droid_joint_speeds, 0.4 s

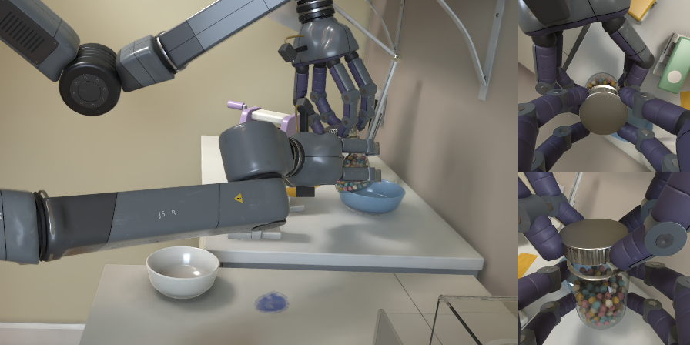R joints 32 -3 -37 61 -110 20 -165, 776 265 118, 62 75 -23, 78 -55 31, 54, tips 22 -42 175, 22 32 175, -22 34 176, -22 -41 177. L joints 39 19 -1 86 -157 107 134, 749 276 182, 32 -7 -95, -63 73 -27, 32, tips 23 25 175, 22 -26 175, -22 -24 175, -22 25 174. Torso joints 617. Camera 636 -694 390, -2 95 -30, 100 4 8

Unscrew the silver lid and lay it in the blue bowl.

[0.00, 0.00, 0.00, 0.00, -0.01, 0.00, 0.01, 0.74, 0.000, 0.000, 0.000, 0.000, 0.000, 0.000, 0.000, 0.000, 0.000, 0.000, 0.000, 0.000, 0.02, 0.05, -0.05, 0.00, 0.06, 0.01, 0.20, 0.89, -0.003, 0.015, 0.008, 0.003, -0.021, 0.013, 0.003, -0.019, 0.015, 0.003, 0.022, 0.014, -0.001]
